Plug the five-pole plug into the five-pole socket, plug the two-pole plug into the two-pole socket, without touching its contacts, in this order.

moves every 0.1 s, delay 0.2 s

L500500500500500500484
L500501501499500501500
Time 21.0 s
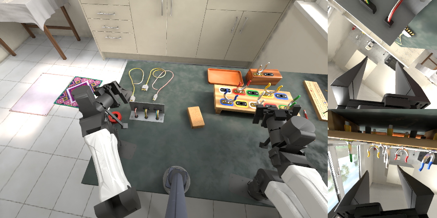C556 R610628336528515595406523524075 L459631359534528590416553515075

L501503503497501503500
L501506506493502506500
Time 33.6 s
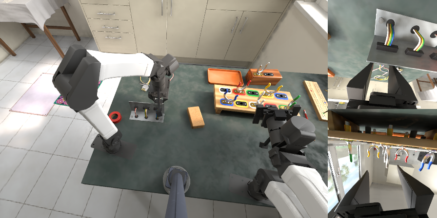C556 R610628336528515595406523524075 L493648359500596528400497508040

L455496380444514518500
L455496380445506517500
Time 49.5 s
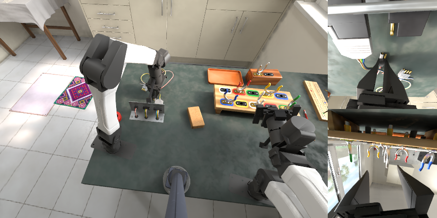C556 R610628336528515595406523524075 L489658375504599510405501530016

L477476492501492500500
L469479487500489500500
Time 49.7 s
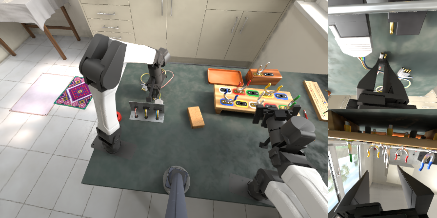C556 R610628336528515595406523524075 L489656375505599510404502529016

L465485483499487500500
L466491481499488500500
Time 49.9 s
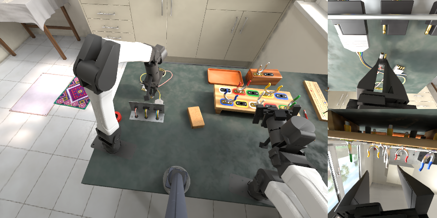C556 R610628336528515595406523524075 L484651374504599511403501524016

L472493481499491500500
L481495486
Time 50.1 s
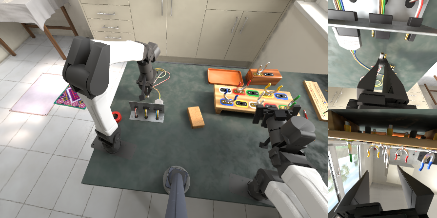C556 R610628336528515595406523524075 L478648371503599511401502515016

L489497491500497500500
hold
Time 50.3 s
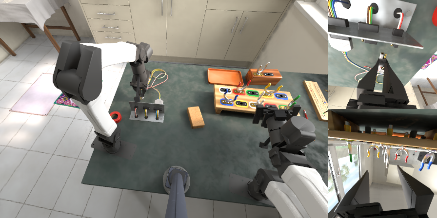C556 R610628336528515595406523524075 L471647367503599511400502508016

L499499497
L500499499
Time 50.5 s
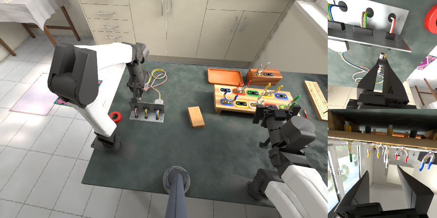C556 R610628336528515595406523524075 L470646366502599511400502507016

hold
hold
hold
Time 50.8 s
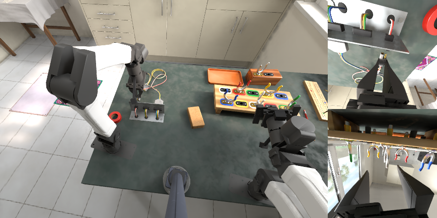C556 R610628336528515595406523524075 L470646366502599511400502507016

hold
L499500497499500500500
L499500495499500501500
L499501494499500501500
L499501494
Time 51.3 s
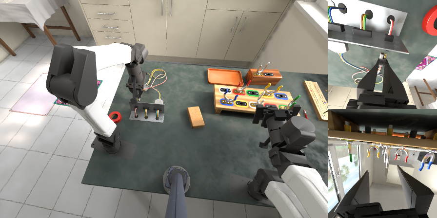C556 R610628336528515595406523524075 L470646365502599510400502507016

L500501492499500500500
L499500490498500501500
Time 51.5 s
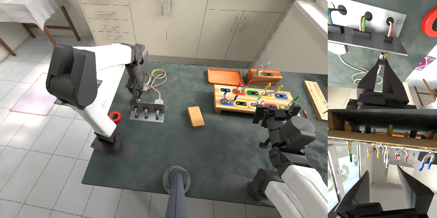C556 R610628336528515595406523524075 L469647364502599510400501507016

L497500485495500501500
L496500480492501502500
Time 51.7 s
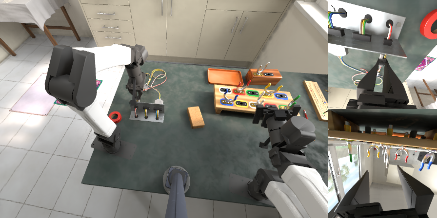C556 R610628336528515595406523524075 L469647363502600509400501507016

L496500480492501502500
L496500481
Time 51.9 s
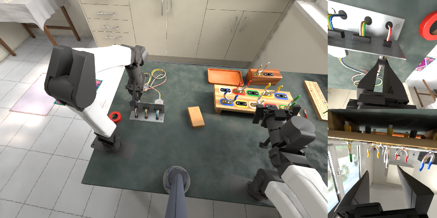C556 R610628336528515595406523524075 L469647362501600508400501507016

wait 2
L493499466486500503500
L490497451480500504500
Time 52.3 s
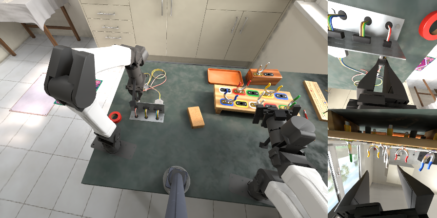C556 R610628336528515595406523524075 L469647362501600508400500507016

L486495439474501505500
L483491427468501506500
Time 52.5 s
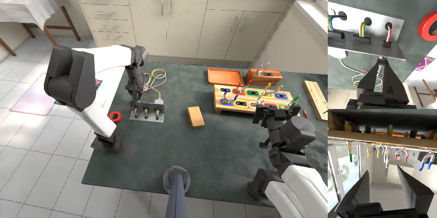C556 R610628336528515595406523524075 L469647361501600508400500507016

L480487414462500508500
L476482401456500509500
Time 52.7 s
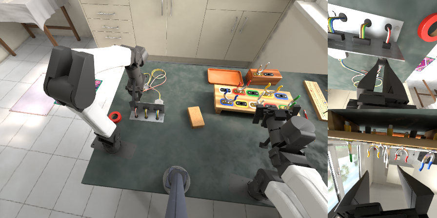C556 R610628336528515595406523524075 L469647360501600507400500508016

L473477388451500511500
L470471376445500512500
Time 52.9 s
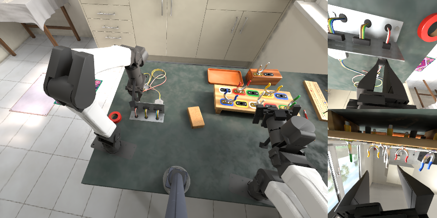C556 R610628336528515595406523524075 L469647360501600506400500508016

L468468370441502513500
L467465368438503513500
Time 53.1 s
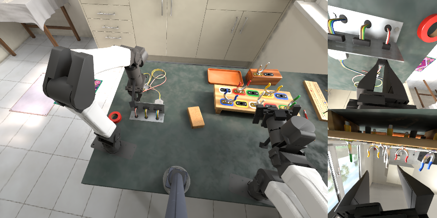C556 R610628336528515595406523524075 L468647359501600506400500508016

L467465367438498514500
L468465368439494515500
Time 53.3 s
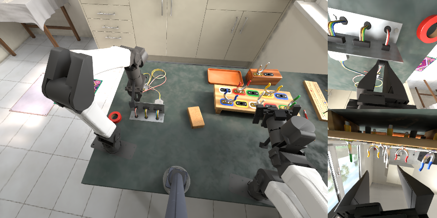C556 R610628336528515595406523524075 L468647359501600506400500509016

L470469375442496514500
L473475382446500511500
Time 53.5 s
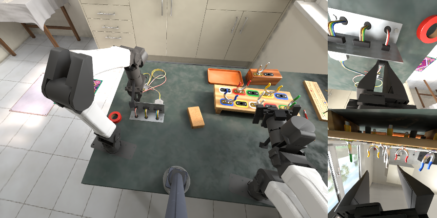C556 R610628336528515595406523524075 L468647358501600506400500507016

L476481393452502510500
L479486406458501509500
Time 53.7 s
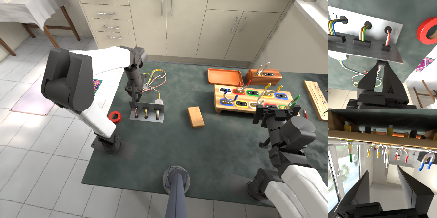C556 R610628336528515595406523524075 L468647359501600506400500506016

L482490420464500507500
L485494434470500506500
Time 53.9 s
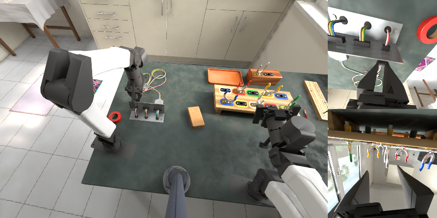C556 R610628336528515595406523524075 L468647359501600508400500508016

L489496447476500504500
L492498461483500503500
L496499477490500502500
L499499492496499500500
L501496502500499499500
L503494510504499498500
L505492519508499498500
L506492525510499497500
L504494514506500498500
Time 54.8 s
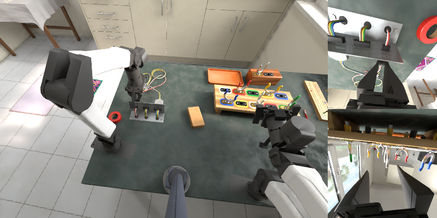C556 R610628336528515595406523524075 L469647360501600510400500507016

L502497502501500499500
L502497499500500499500
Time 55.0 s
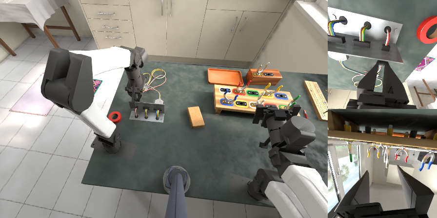C556 R610628336528515595406523524075 L469647360501600509400500507016

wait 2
L500497500501500500517
hold
L501498500
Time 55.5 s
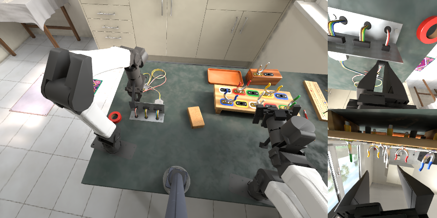C556 R610628336528515595406523524075 L469647360501600509400501507016

hold
hold
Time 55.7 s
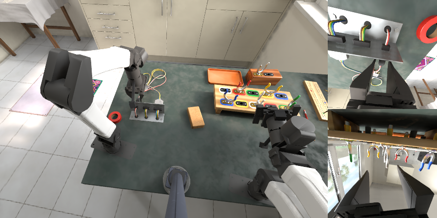C556 R610628336528515595406523524075 L469646360501599510400500507033

hold
L500493502500500499540
L500486504501500499540
L502475507504500499540
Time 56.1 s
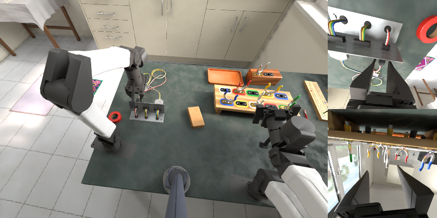C556 R610628336528515595406523524075 L469646360501599510400501507033

L503467508507500499519
L502462510511500499500
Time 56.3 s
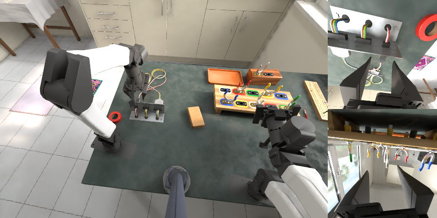C556 R610628336528515595406523524075 L469642361502599511400501508073

L501464510513500499500
L500469508512500499500
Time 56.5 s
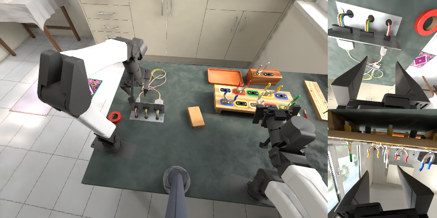C556 R610628336528515595406523524075 L470635363503598518400501508075

L500474507510500499500
L501482505508500499500
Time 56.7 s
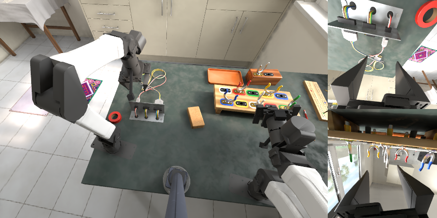C556 R610628336528515595406523524075 L470630365503597525400501508075

L501488503506500499500
hold
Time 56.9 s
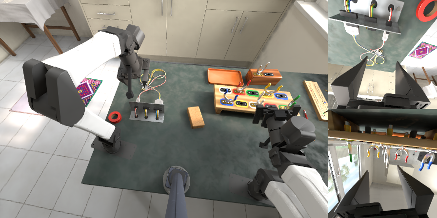C556 R610628336528515595406523524075 L470626366504595531400502508075

L500496501
hold
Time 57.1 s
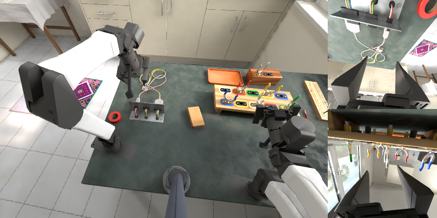C556 R610628336528515595406523524075 L470624366505594534400502508075

hold
hold
